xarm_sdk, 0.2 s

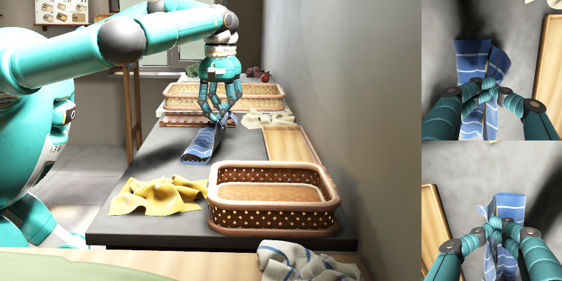R 573 -89 119, 0 0 -100, -100 7 -1, 0, tips 0 -6 145, 12 5 147, -12 5 148. L 593 92 103, 0 0 -100, 100 -8 0, 0, tips 0 4 142, 12 -2 143, -12 -7 145. Base. Camera 609 -1269 391, -4 96 -27, 100 4 0
right.set_servo_cartesian([573.4, -88.5, 118.7, -179.7, -0.1, -94.2])
right.set_gripper_position(0)
right.move_thumb(0.0, -5.9, 145.4)
right.move_index(11.5, 4.5, 146.8)
right.move_middle(-11.5, 4.8, 147.5)
left.set_servo_cartesian([592.8, 91.9, 102.9, 179.7, 0.0, 85.4])
left.set_gripper_position(0)
left.move_thumb(0.0, 4.0, 142.5)
left.move_index(11.5, -2.3, 143.4)
left.move_middle(-11.5, -6.7, 144.7)
base.move(0.0, 0.0, 0.0)

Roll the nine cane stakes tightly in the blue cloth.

right.set_servo_cartesian([572.4, -88.6, 118.8, -179.7, -0.1, -94.5])
right.move_thumb(0.0, 11.6, 136.7)
right.move_index(11.5, -7.7, 140.6)
right.move_middle(-11.5, -10.1, 140.0)
left.set_servo_cartesian([591.7, 91.8, 102.3, 179.8, 0.0, 85.4])
left.move_thumb(0.0, -5.8, 137.3)
left.move_index(11.5, 2.2, 140.7)
left.move_middle(-11.5, 3.3, 140.5)
base.move(0.0, 0.1, 0.0)
